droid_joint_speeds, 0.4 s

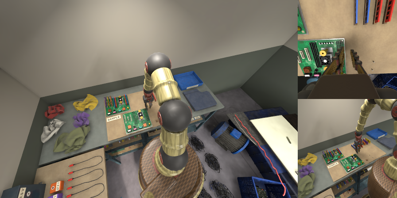R joints 26 25 43 90 0 23 -5, 494 -221 96, -1 1 -100, -35 -94 0, 22. Torso joints 412. Base. Camera 36 142 1045, 46 -37 -81, -63 -78 0

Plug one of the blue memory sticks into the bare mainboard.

[0.05, 0.43, -0.26, -0.55, 0.00, 0.39, -0.05, 0.83, 0.000, 0.000, 0.000, 0.000]
